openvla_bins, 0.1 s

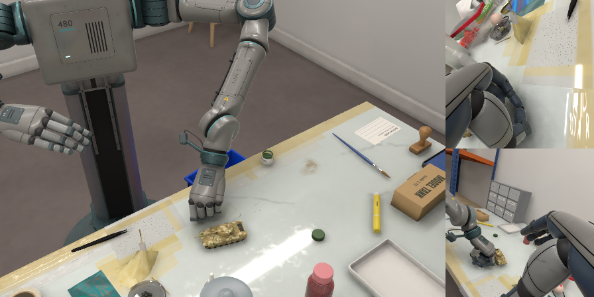R -310 -20 925, 55 47 69, 80 -6 -59, 93, tips 15 -10 122, 21 103 119, 4 105 123, -13 105 119, -28 101 98. L -52 162 1100, -1 78 63, 26 -60 75, 0, tips 17 -38 104, 20 -54 102, 6 -32 76, -8 -29 69, -17 -30 60. Camera 1565, -1 -78 -63

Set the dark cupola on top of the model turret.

128 128 128 128 128 128 255 128 128 128 128 128 128 128 128 128 128 128 128 128 128 128 128 127 127 128 128 128 2 128 128 128 128 128 128 128 128 128 128 128 128 128 128 128
